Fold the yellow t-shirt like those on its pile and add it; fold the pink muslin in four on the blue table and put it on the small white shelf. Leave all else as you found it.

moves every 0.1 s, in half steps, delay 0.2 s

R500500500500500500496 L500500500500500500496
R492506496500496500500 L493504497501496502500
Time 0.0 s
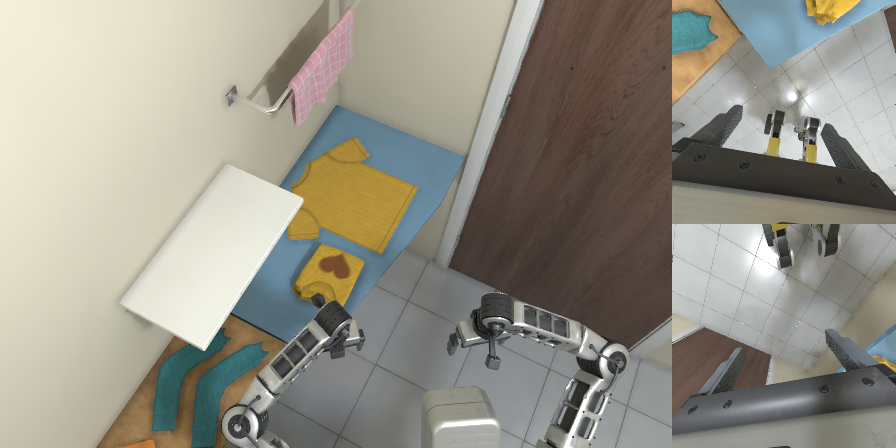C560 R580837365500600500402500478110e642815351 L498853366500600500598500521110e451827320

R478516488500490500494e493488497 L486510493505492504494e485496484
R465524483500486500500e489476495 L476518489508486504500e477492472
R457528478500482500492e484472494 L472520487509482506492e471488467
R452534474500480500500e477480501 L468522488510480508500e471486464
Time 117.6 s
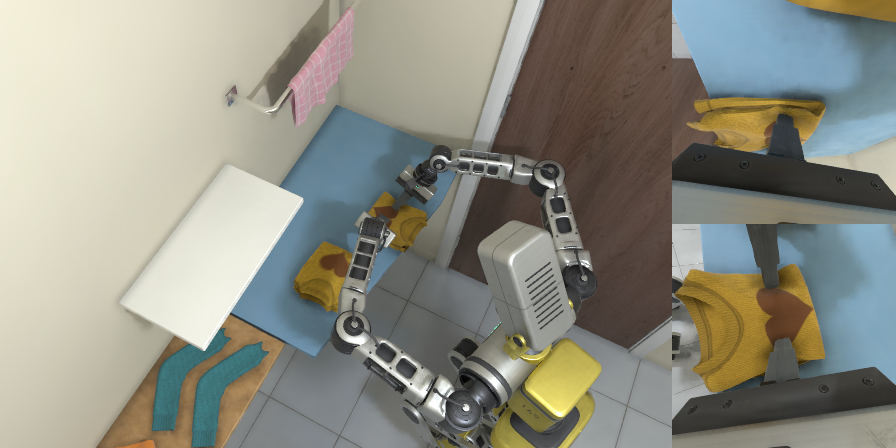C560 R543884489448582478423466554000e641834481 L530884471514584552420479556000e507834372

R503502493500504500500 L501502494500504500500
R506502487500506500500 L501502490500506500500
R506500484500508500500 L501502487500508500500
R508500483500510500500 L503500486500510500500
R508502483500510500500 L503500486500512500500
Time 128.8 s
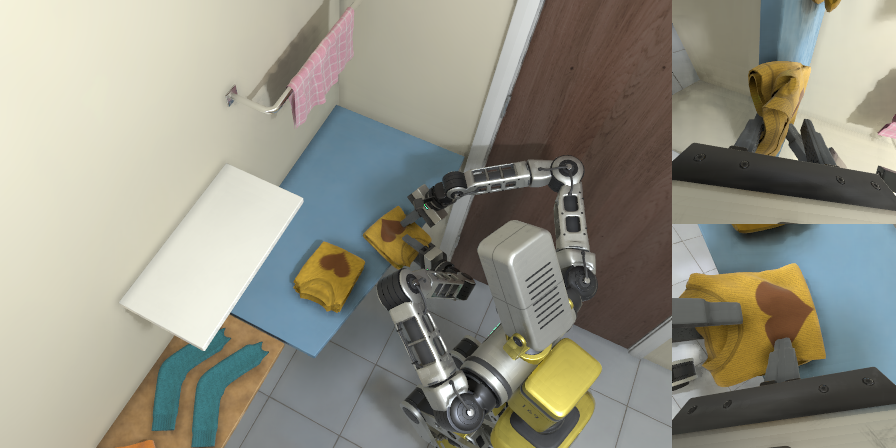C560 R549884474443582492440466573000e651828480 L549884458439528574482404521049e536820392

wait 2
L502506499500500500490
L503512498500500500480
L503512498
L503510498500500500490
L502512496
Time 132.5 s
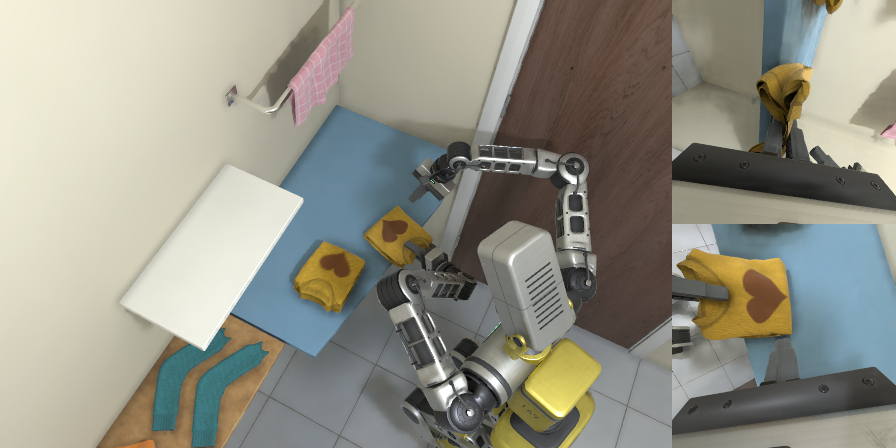C560 R554867487452588494428464559000e651822478 L550883457439530574481405523007e535819392

R503488541509490492500 L496468505496502498500
R502492539507490493500 L496466505497502499500
R503496537507492496500 L496466505499502498500
R501498531505494497500 L494464506499502498500
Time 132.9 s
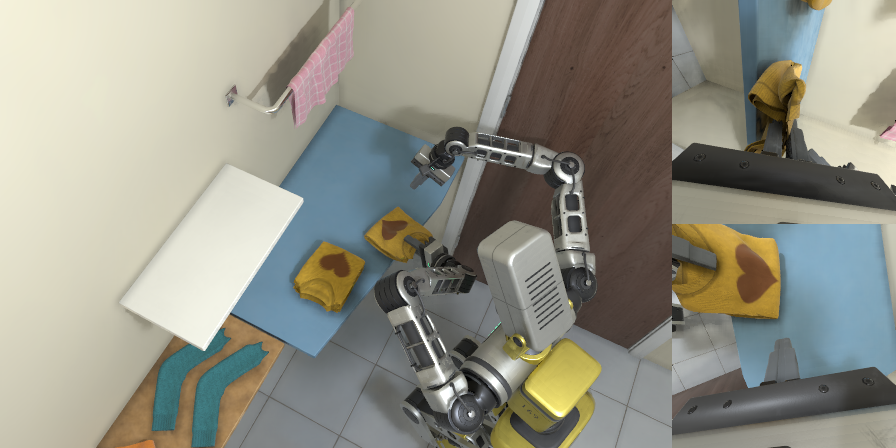C560 R555864495457590496422465551000e647821478 L549878458440533573479406526007e534814388

R500500519 L496464505
L496464505499502498500
L496466508
L494466506499502498500
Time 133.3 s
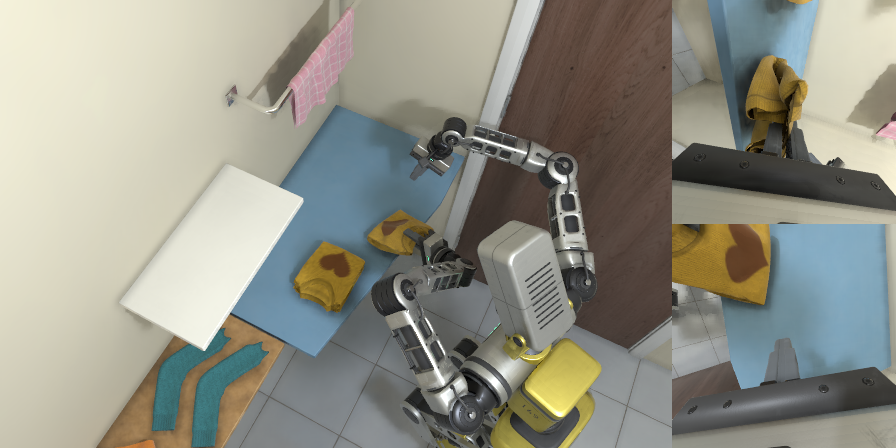C560 R555863502461592497418466545000e644821478 L548870459442535573478406527007e532810385

L494466506
L496468505498502501500
L497470507498502501500
L497472507499502498500
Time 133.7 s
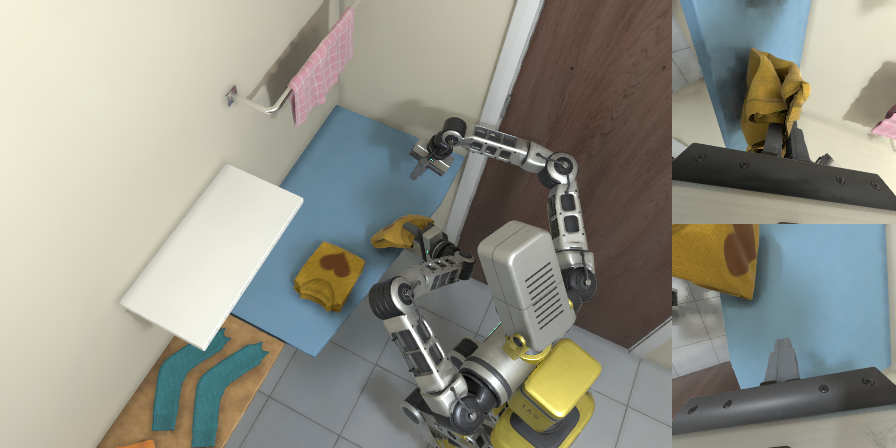C560 R555863502461592497418466545000e644821478 L548863460443536574478407528007e530806381

L496476505
L496478505500502500500
L496480505e501486490
L496482505
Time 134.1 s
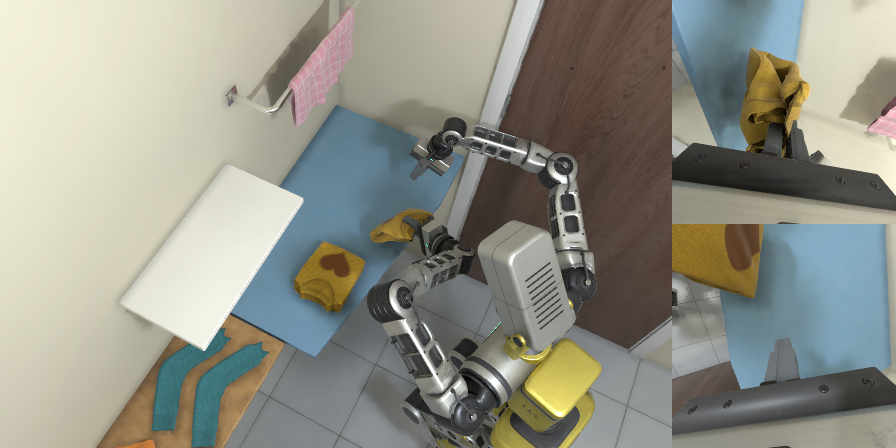C560 R555863502461592498418466545000e644821478 L547857462444537574478407530007e529804378

hold
hold
hold
hold
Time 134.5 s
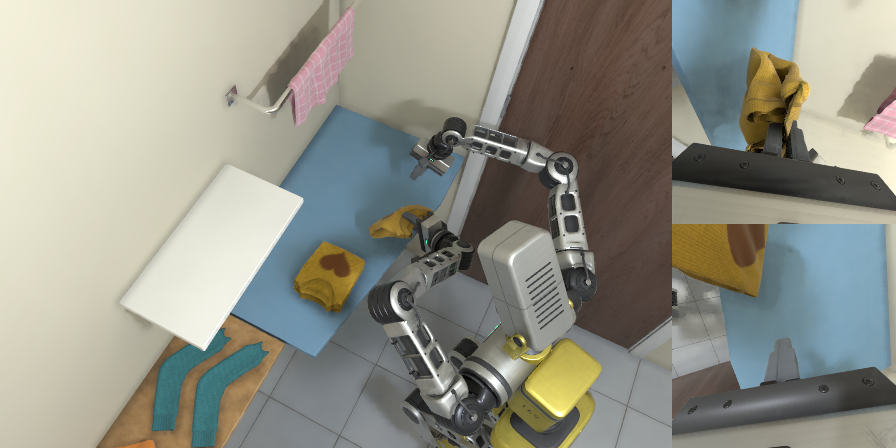C560 R555863502461592498418466545000e644821478 L546853463445537575478407530007e529801377

hold
hold
hold
hold
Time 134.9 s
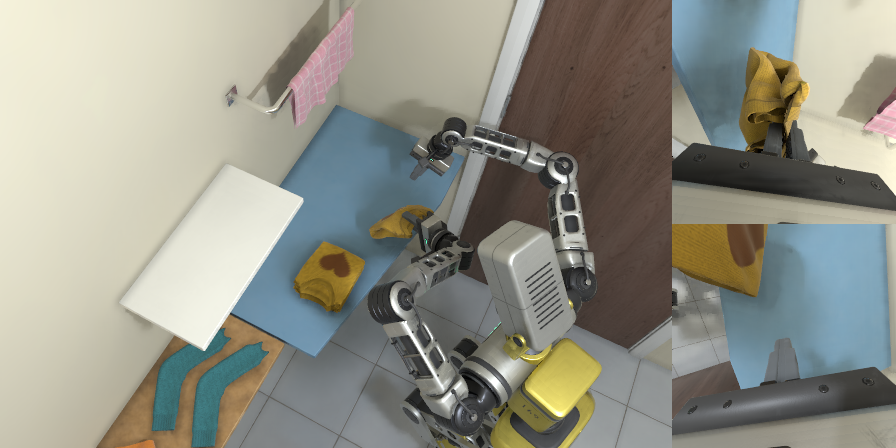C560 R555863502461592498418466545000e644821478 L546853463445537575478407530007e529802377

hold
hold
hold
L496488498499506498500
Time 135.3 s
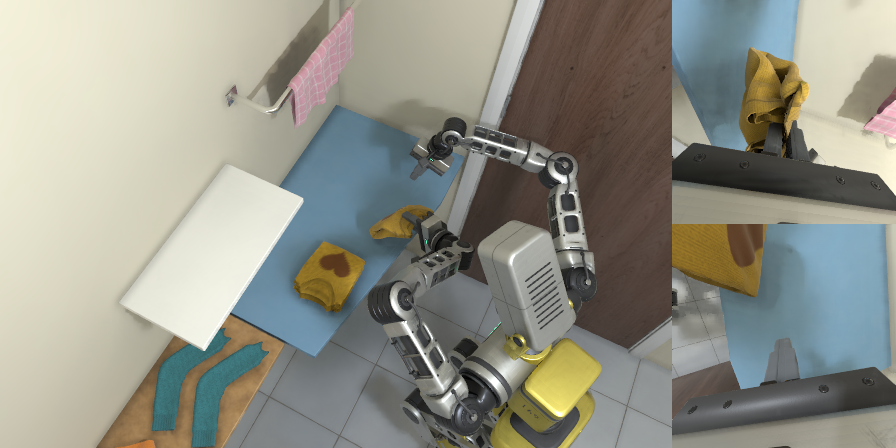C560 R555863502461592498418466545000e644821478 L546853463445537575478407530007e529802377

L493476493499512498500
L489470490499516498500
L487470492498516501500
L483468492498518501500
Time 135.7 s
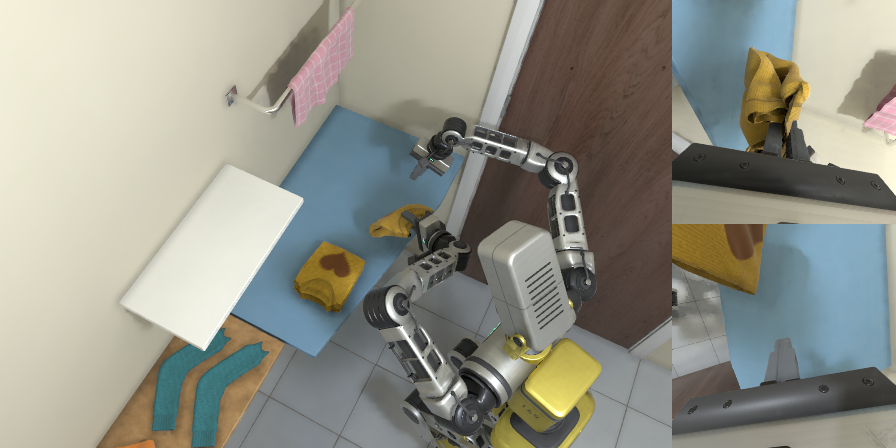C560 R555863502461592498418466545000e644821478 L545850462449538577479407531007e527800374

L482472490499520498500
L478478488499522498500
L475486488497524499500
L470490486497524499500
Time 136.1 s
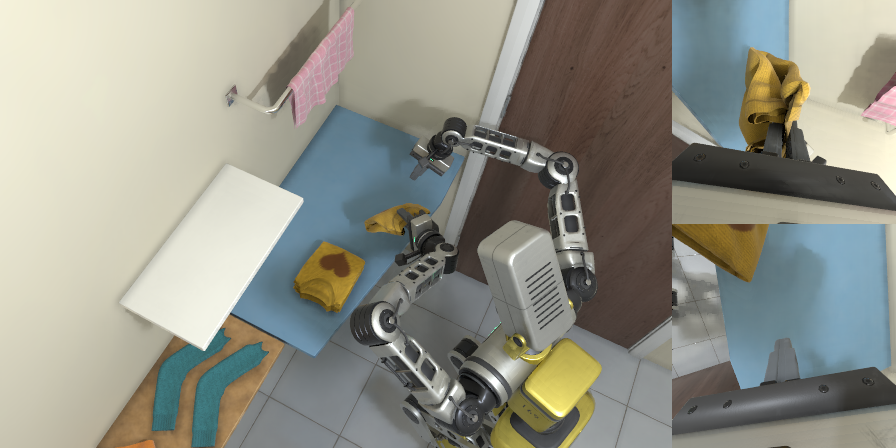C560 R555863502460592497418466545000e644821478 L542844460459539583483408534007e519799364

L463492484497524499500e462512434
L456494484500526500500e464514430
L453494483500528500500
L449496481497528499500
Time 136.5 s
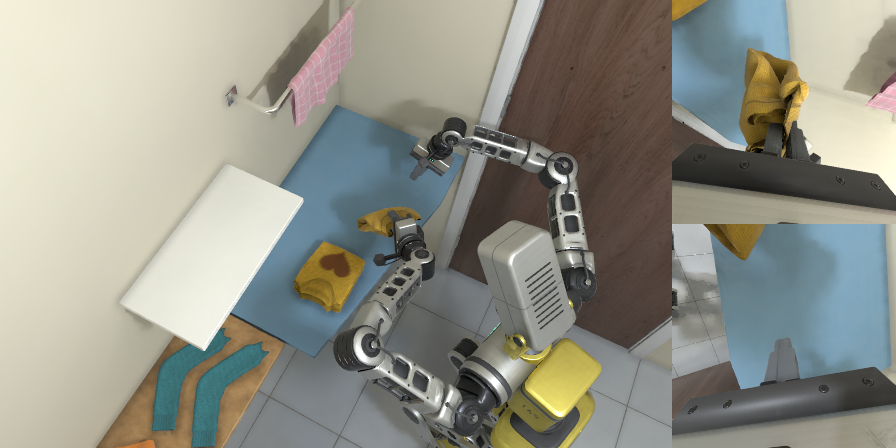C560 R555864502461592497418466545000e644821478 L534842457476540588490408539007e511801351

L449496481497528499500
L456496484497524499500
L461498485497522499500e506486465
L467498486498520501500e507488474
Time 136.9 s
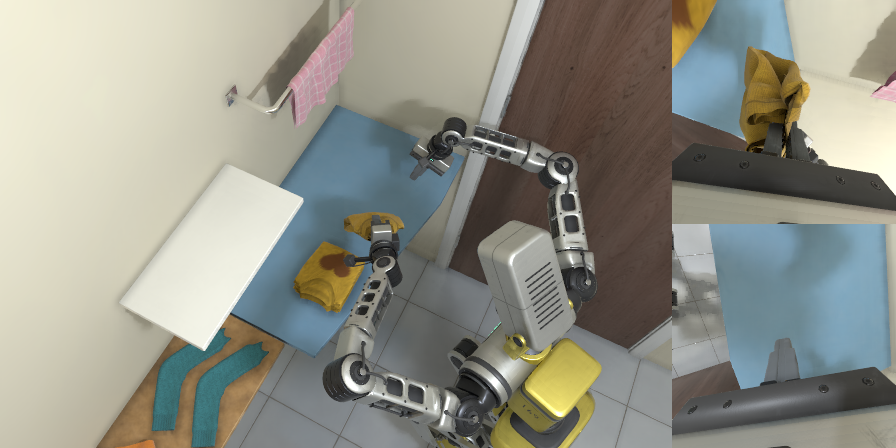C560 R555863502460592498418466545000e644821478 L525841453493541591497409541007e505804337

L468498488499516503500e495506477
L475498490498514501500e481530482
L479500490500516500500e465560483
L477504487500518500500e458582480
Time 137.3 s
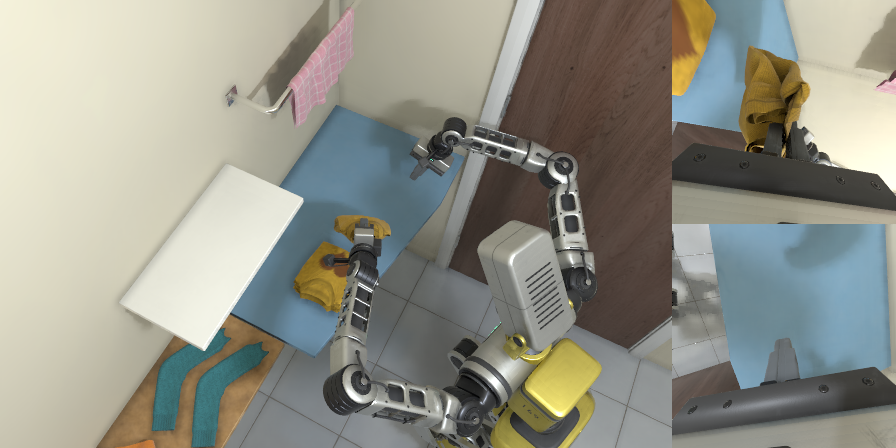C560 R555863502460592498418466545000e644821478 L517840450506542590503409542007e506802330

L466506481498520501500
L464506478499524503500
L466506477501526502500
L467508479501524502500
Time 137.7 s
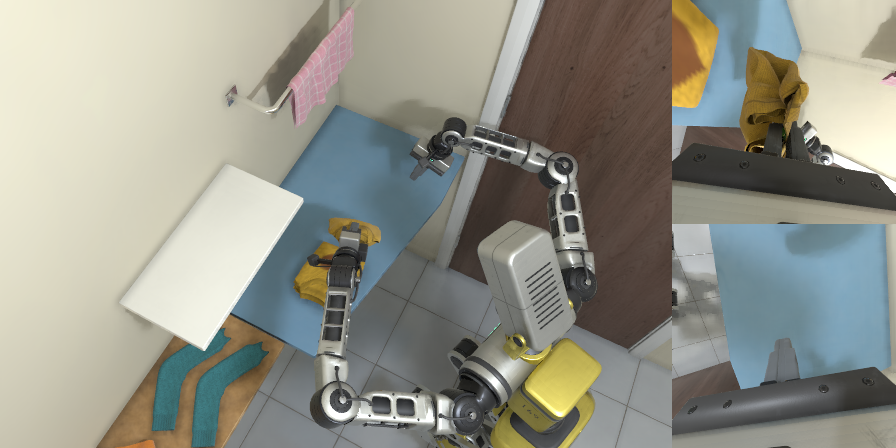C560 R555864502461592498418466545000e644821478 L510841447519543588508410542007e498818326

L471508481500522500500
L474508482500522500500
L476510482501520502500
L478510485501518502500
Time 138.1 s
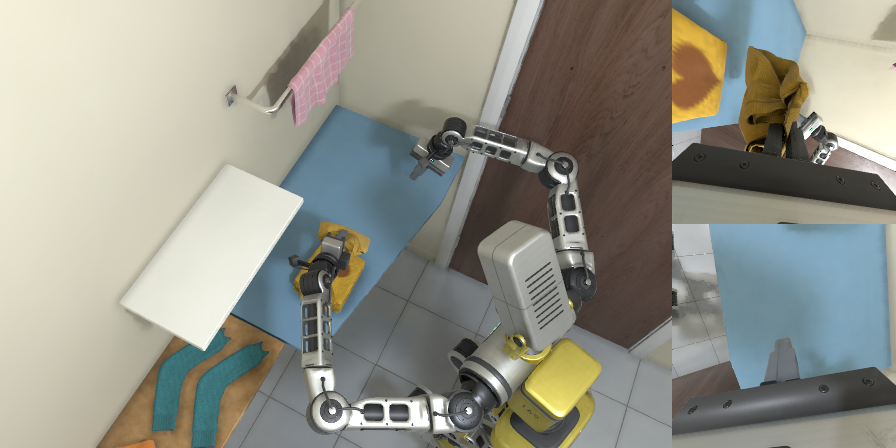C560 R555863502461592498418466545000e644821478 L504842442534542584515409540007e495830325

L481508486500514500500
L486506490500512500500
L494504494
hold
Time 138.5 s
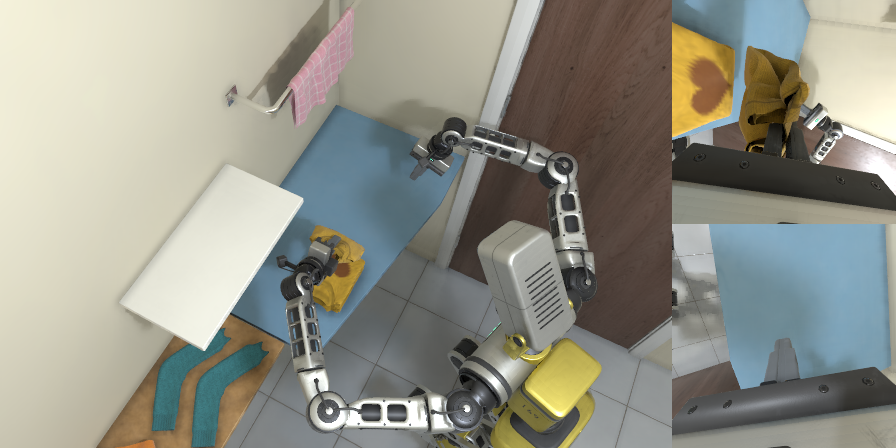C560 R555863502461592498418466545000e644821478 L499844439544542580520409537007e494835326

L500500500
hold
hold
hold
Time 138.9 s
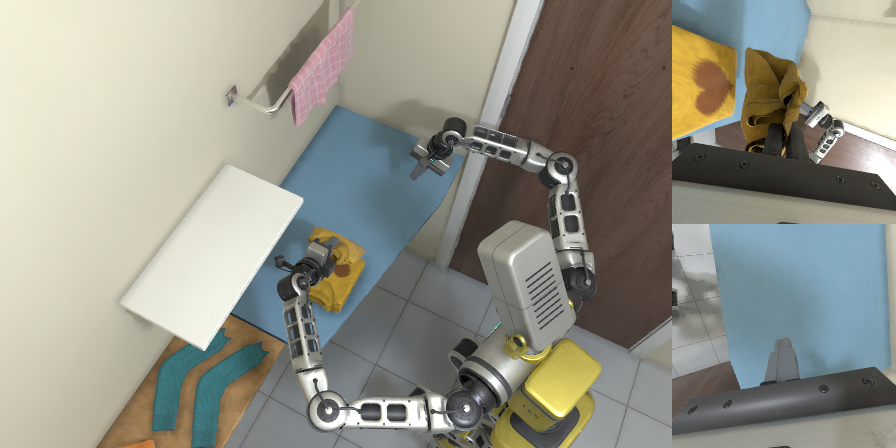C560 R555863502461592498418466545000e644821478 L499844438545542579521409537007e494835327

hold
hold
hold
hold
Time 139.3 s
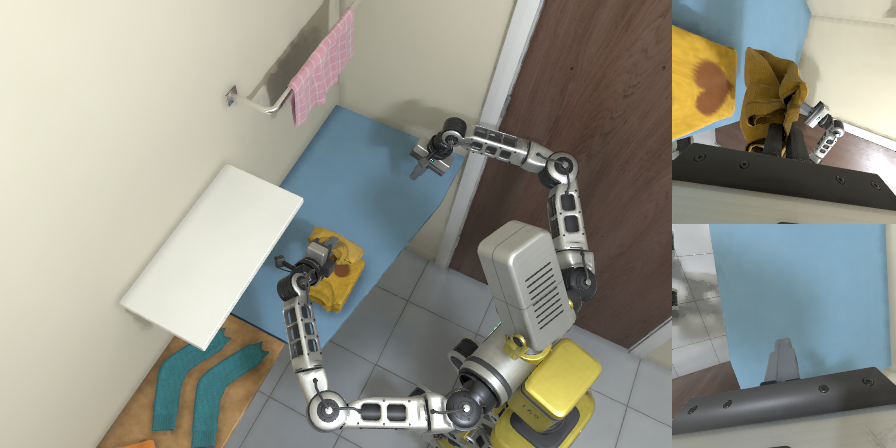C560 R555863502461592498418466545000e644821478 L499844438545542579521409537007e494835327

hold
hold
hold
hold
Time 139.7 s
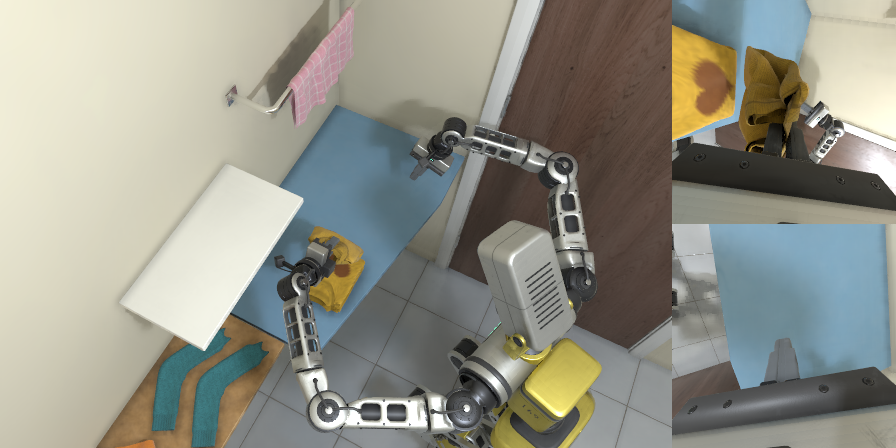C560 R555863502461592498418466545000e644821478 L499844438545542579521409537007e494835327

hold
hold
hold
hold
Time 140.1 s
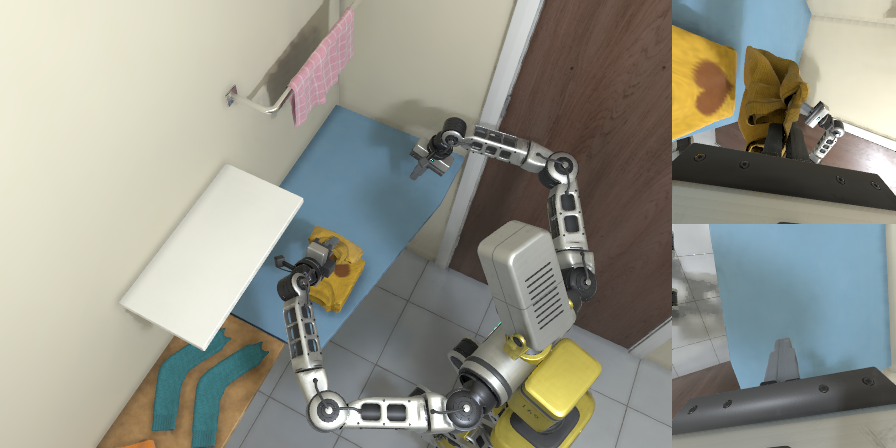C560 R555863502461592498418466545000e644821478 L499844438545542579521409537007e494835327

hold
hold
hold
hold
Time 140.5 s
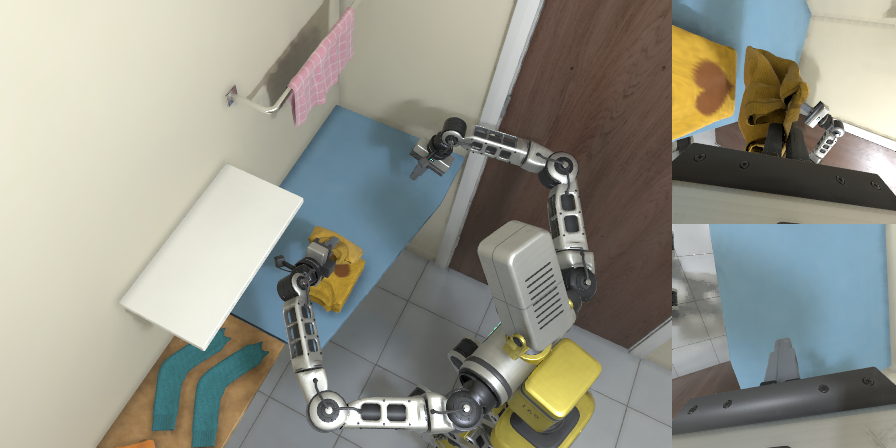C560 R555863502461592498418466545000e644821478 L499844438545542579521409537007e494835327

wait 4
L503516498
L505532497500502500500
L505540497
L505540497500502500500
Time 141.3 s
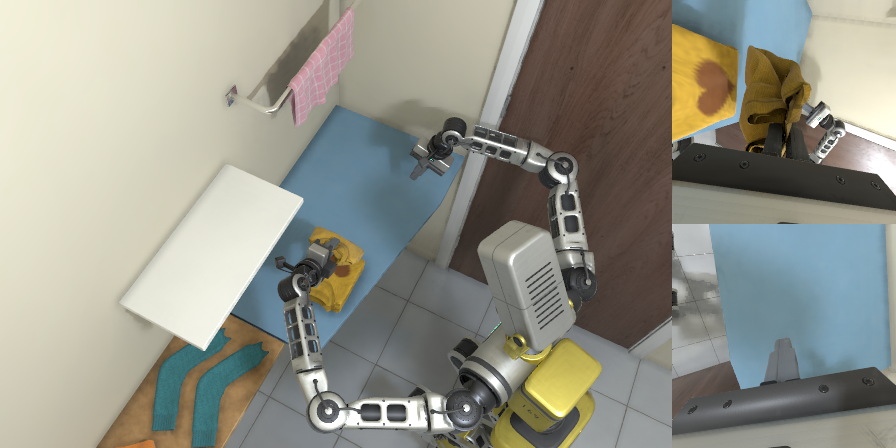C560 R555863502461592498418466545000e644821478 L499847438545542579521409537007e494836327

L503540493501504502500
L498538489e501508490
L491534482e500508486
L486530475
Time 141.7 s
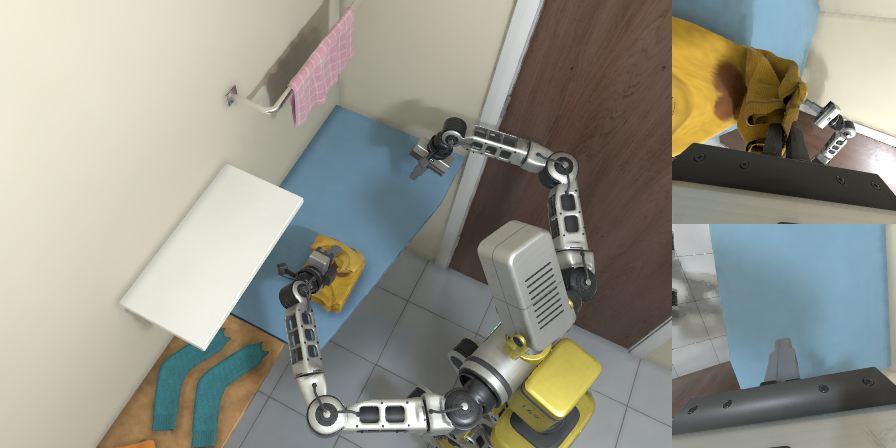C560 R555863502461592498418466545000e644821478 L500855437547542578522409536007e493840325

L483532470
L481534472
L482534473
L484534475502500499500
